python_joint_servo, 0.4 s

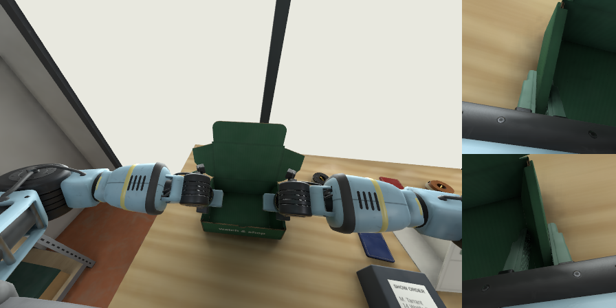R joints 103 34 -99 116 47 -80 -91, 497 -118 41, 45 -2 -89, 0 -100 2, 26. L joints 99 34 -96 115 47 -80 -94, 497 119 30, 42 0 -91, 0 -100 0, 9. Torso joints 418. Base. Head 6 41. Camera 191 9 535, 75 8 -65, 10 -99 0
right.servo_j([1.799, 0.589, -1.723, 2.023, 0.819, -1.397, -1.594])
right.gripper.move(0.026)
left.servo_j([1.735, 0.599, -1.667, 1.999, 0.815, -1.394, -1.644])
left.gripper.move(0.009)
torso.move(0.418)
base.move(0.000, 0.000, 0.000)
head.move(0.103, 0.711)

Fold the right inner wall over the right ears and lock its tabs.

right.servo_j([1.793, 0.626, -1.717, 2.039, 0.814, -1.378, -1.594])
right.gripper.move(0.011)
left.servo_j([1.732, 0.600, -1.673, 2.006, 0.789, -1.395, -1.633])
left.gripper.move(0.000)
